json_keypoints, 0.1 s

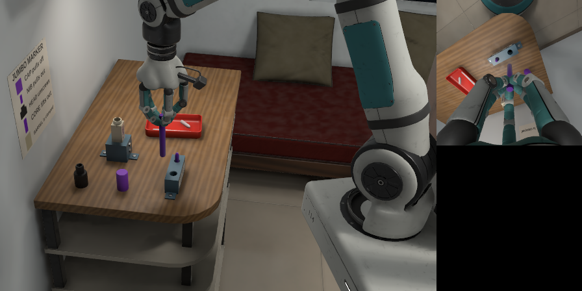R 400 -379 179, 0 0 -100, 99 -16 0, 9, tips 0 -11 147, 12 -4 147, 8 11 147, -8 11 147, -11 -3 147. Camera 522 640 813, -20 -80 -57, -98 21 5
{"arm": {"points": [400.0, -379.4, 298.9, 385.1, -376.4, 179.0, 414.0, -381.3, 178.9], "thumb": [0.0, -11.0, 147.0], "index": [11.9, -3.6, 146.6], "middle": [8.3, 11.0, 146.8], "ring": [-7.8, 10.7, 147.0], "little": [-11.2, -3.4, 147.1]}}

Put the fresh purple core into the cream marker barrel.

{"arm": {"points": [419.6, -403.6, 312.9, 410.0, -405.9, 192.9, 429.5, -401.6, 192.9], "thumb": [0.0, -1.2, 141.6], "index": [-0.2, 0.4, 139.6], "middle": [-0.1, -0.1, 139.4], "ring": [0.8, -0.7, 139.3], "little": [2.4, 0.4, 138.7]}}
